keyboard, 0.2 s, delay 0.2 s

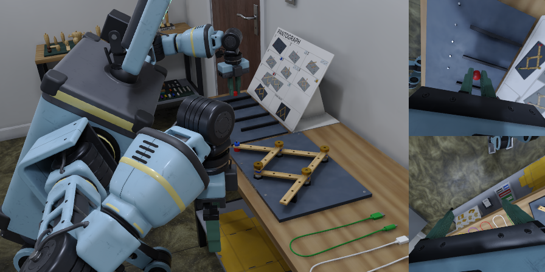R -21 513 613, 0 100 -1, 3 1 100, 110. L 67 659 1553, 0 100 1, 92 -1 39, 17. Base. Camera 744, -4 48 88, 100 8 0

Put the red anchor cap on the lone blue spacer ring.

L> a2 f1 s49 q8 x17
